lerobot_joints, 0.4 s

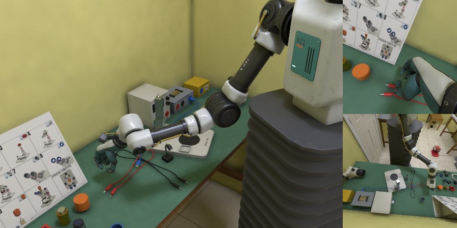R joints 23 7 61 -17 -55 73, 571 -349 794, 23 21 -95, 47 -88 -8, 8, tips 17 30 107, 18 64 108, 6 43 74, -10 40 66, -22 39 59. Torso joints 418. Base. Camera 657 604 1570, -30 -81 -51, -93 37 -4
{"j1.pos": 23.4, "j2.pos": 7.4, "j3.pos": 61.0, "j4.pos": -16.8, "j5.pos": -55.5, "j6.pos": 73.0, "grip.pos": 9, "thumb_x.pos": 17.3, "thumb_y.pos": 30.3, "thumb_z.pos": 106.9, "index_x.pos": 17.9, "index_y.pos": 63.9, "index_z.pos": 107.7, "middle_x.pos": 6.2, "middle_y.pos": 43.5, "middle_z.pos": 73.8, "ring_x.pos": -9.6, "ring_y.pos": 40.3, "ring_z.pos": 65.8, "little_x.pos": -21.6, "little_y.pos": 39.0, "little_z.pos": 59.3, "t1.pos": 418.1, "forward.pos": 0.0, "left.pos": 0.0, "turn_left.pos": 0.0}

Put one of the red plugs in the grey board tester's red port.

{"j1.pos": 21.3, "j2.pos": 11.2, "j3.pos": 62.4, "j4.pos": -2.8, "j5.pos": -50.4, "j6.pos": 59.1, "grip.pos": 8, "thumb_x.pos": 17.3, "thumb_y.pos": 30.4, "thumb_z.pos": 106.9, "index_x.pos": 17.8, "index_y.pos": 63.7, "index_z.pos": 108.1, "middle_x.pos": 6.1, "middle_y.pos": 43.5, "middle_z.pos": 73.9, "ring_x.pos": -9.7, "ring_y.pos": 40.3, "ring_z.pos": 65.4, "little_x.pos": -21.5, "little_y.pos": 39.0, "little_z.pos": 59.2, "t1.pos": 418.1, "forward.pos": 0.1, "left.pos": 0.1, "turn_left.pos": 0.0}
